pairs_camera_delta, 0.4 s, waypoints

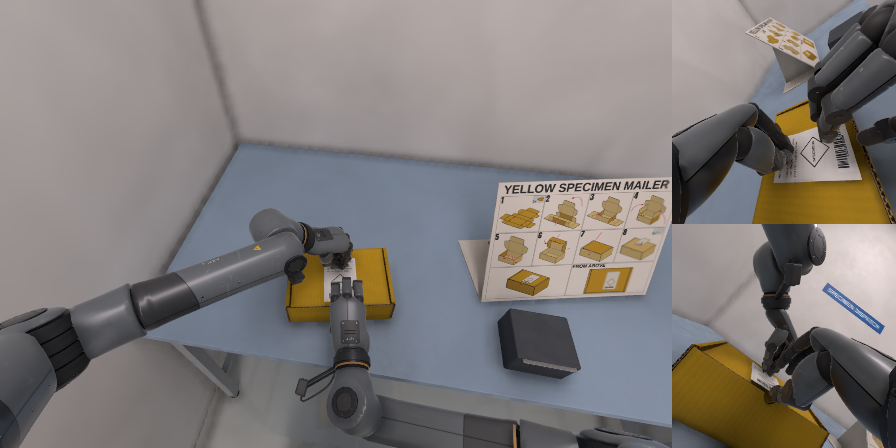R 11 158 687, 0 -17 98, -1 -98 -17, 27, tips 17 25 124, 25 68 125, 6 68 125, -15 69 121. L 7 95 760, 13 58 80, -89 42 -16, 0, tips 16 -43 122, 24 -52 125, 6 -50 124, -13 -52 121. Base. Head 0 50. Camera 1519, 0 -64 -77

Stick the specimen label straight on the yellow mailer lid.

R: position x=+0 y=+13 z=-28 rotation rx=-0.1 ry=+0.0 rz=+0.0 grip=-1 thumb thumb_x=+0 thumb_y=+0 thumb_z=+0 index index_x=+0 index_y=-1 index_z=+0 middle middle_x=+0 middle_y=-1 middle_z=+0 ring ring_x=+0 ring_y=+0 ring_z=+0 | L: position x=-1 y=+1 z=+2 rotation rx=-0.1 ry=-0.1 rz=+0.0 thumb thumb_x=+1 thumb_y=-3 thumb_z=-1 index index_x=+0 index_y=+4 index_z=-1 middle middle_x=+0 middle_y=+2 middle_z=-1 ring ring_x=+0 ring_y=+0 ring_z=+0 | base forward=+0 left=+0 turn_left=+0.0
